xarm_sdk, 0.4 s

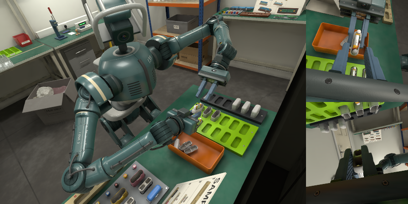R 394 8 139, 1 94 -35, -100 1 0, 17. L 393 62 189, 0 -85 -53, -100 1 -1, 29. Base. Camera 667 -430 643, -59 50 -63, 73 67 -15
right.set_servo_cartesian([393.8, 8.0, 139.3, 179.9, 69.8, -90.6])
right.set_gripper_position(134)
left.set_servo_cartesian([393.2, 61.7, 188.8, -178.7, -57.9, -91.6])
left.set_gripper_position(221)
base.move(0.0, 0.0, 0.0)

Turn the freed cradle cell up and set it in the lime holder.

right.set_servo_cartesian([394.1, 8.0, 139.2, 179.9, 69.8, -90.6])
right.set_gripper_position(2)
left.set_servo_cartesian([393.7, 43.6, 167.4, -179.0, -58.6, -91.3])
left.set_gripper_position(198)
base.move(-0.1, 0.2, 0.0)
